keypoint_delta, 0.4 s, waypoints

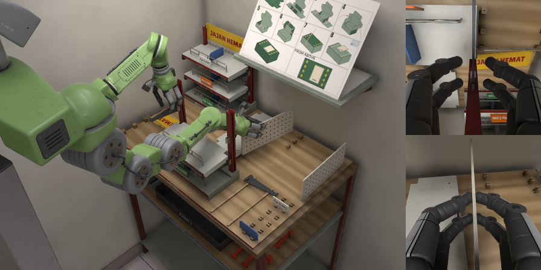R 147 1090 1325, 73 54 42, 54 -8 -84, 0, tips 18 -6 146, 18 8 145, -18 7 146, -18 -6 146. L -186 960 1336, 6 100 7, -66 -1 75, 31, tips 19 24 147, 18 -23 147, -18 -23 146, -18 23 146. Base. Camera 2062, -4 64 77, 100 6 0

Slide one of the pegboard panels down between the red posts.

R488443497480525496482525497t500523485i500466477m500464475r500535475 L500500500507500492493500508t500494500i500506500m500504500r500496500 B500500500
